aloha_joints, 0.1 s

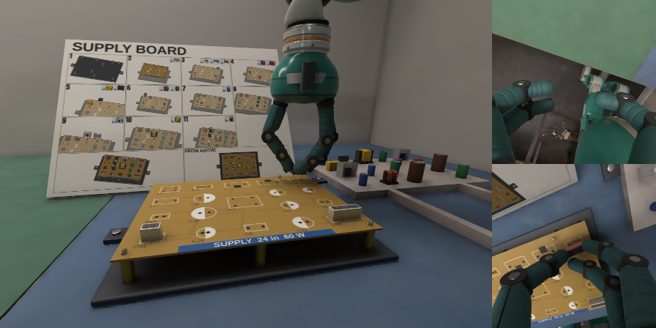R joints 116 67 -83 110 -82 82 -4, 488 -159 61, 1 0 -100, -32 -95 0, 6, tips 0 -15 144, 12 18 147, -12 -1 144. L joints 85 131 -32 141 -49 88 -30, 272 326 202, 0 1 -100, 28 -96 -1, 43, tips 0 31 130, 12 -29 130, -12 -29 131. Torso joints 376. Base. Head -11 15. Camera 186 -18 148, 95 -19 -26, -19 -98 0
[1.488, 2.283, -0.555, 2.454, -0.847, 1.537, -0.527, 0.34, 0.000, 0.031, 0.130, 0.012, -0.029, 0.130, -0.012, -0.029, 0.131, 2.024, 1.171, -1.453, 1.917, -1.435, 1.429, -0.067, 0.05, 0.000, -0.015, 0.144, 0.012, 0.018, 0.147, -0.012, -0.001, 0.144, 0.376, 0.000, 0.000, 0.000, -0.196, 0.264]

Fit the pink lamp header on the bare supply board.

[1.488, 2.283, -0.556, 2.454, -0.847, 1.537, -0.527, 0.34, 0.000, 0.031, 0.130, 0.012, -0.029, 0.130, -0.012, -0.029, 0.131, 2.022, 1.169, -1.454, 1.913, -1.438, 1.427, -0.056, 0.00, 0.000, -0.010, 0.143, 0.012, 0.009, 0.144, -0.012, -0.001, 0.144, 0.376, 0.000, 0.000, 0.000, -0.199, 0.265]
